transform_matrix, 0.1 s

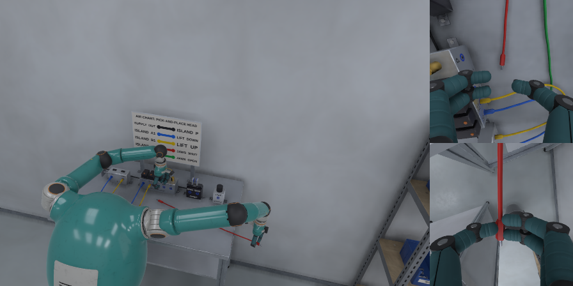R 301 -662 19, -1 0 -100, 96 -28 -1, 5, tips 0 -13 130, 12 9 131, -12 9 131. L 475 -89 125, 0 1 -100, -97 26 0, 27, tips 0 22 129, 12 -21 131, -12 -21 130. Base. Camera -813 -580 1258, 84 13 -52, 20 -98 8
right matrix: 0.281 0.960 -0.012 0.301 0.960 -0.281 0.002 -0.662 -0.001 -0.012 -1.000 0.019; gripper: 0.005; thumb: 0.000 -0.013 0.130; index: 0.012 0.009 0.131; middle: -0.012 0.009 0.131
left matrix: -0.256 -0.967 0.002 0.475 -0.967 0.256 0.005 -0.089 -0.006 -0.001 -1.000 0.125; gripper: 0.027; thumb: 0.000 0.022 0.129; index: 0.012 -0.021 0.131; middle: -0.012 -0.021 0.130
base: 0.000 0.000 0.000

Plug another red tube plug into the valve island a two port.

right gripper: 0.000; thumb: 0.000 -0.002 0.123; index: 0.012 -0.002 0.125; middle: -0.012 -0.001 0.125
left matrix: -0.285 -0.959 0.002 0.473 -0.959 0.285 0.006 -0.091 -0.006 0.000 -1.000 0.114; gripper: 0.026; thumb: 0.000 0.023 0.129
